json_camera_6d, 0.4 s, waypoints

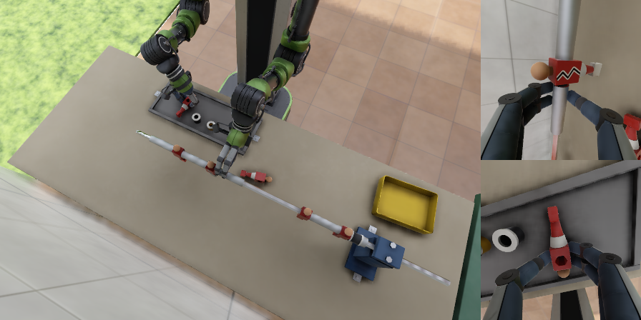R -204 -227 1002, 0 35 94, -80 -56 21, 21, tips 0 -20 145, 12 18 147, -12 19 146. L -52 35 796, -39 90 16, 22 -8 97, 17, tips 0 16 144, 12 -18 146, -12 -18 146. Base. Camera 889, -1 -35 -94
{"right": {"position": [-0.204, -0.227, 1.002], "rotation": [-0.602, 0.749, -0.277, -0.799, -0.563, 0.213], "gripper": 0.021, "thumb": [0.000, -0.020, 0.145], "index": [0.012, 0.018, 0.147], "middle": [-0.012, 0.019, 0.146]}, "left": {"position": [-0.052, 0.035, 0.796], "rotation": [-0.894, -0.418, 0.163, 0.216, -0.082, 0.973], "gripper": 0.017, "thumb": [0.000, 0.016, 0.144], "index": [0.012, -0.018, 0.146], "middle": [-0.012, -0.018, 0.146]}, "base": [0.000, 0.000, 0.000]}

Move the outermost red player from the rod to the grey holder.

{"right": {"position": [-0.204, -0.227, 1.002], "rotation": [-0.602, 0.749, -0.277, -0.798, -0.563, 0.214], "gripper": 0.027, "thumb": [0.000, -0.024, 0.145], "index": [0.012, 0.021, 0.147], "middle": [-0.012, 0.022, 0.146]}, "left": {"position": [-0.090, 0.017, 0.803], "rotation": [-0.894, -0.418, 0.163, 0.216, -0.082, 0.973], "gripper": 0.002, "thumb": [0.000, 0.003, 0.139], "index": [0.012, -0.008, 0.143], "middle": [-0.012, -0.008, 0.143]}, "base": [0.000, 0.000, 0.000]}
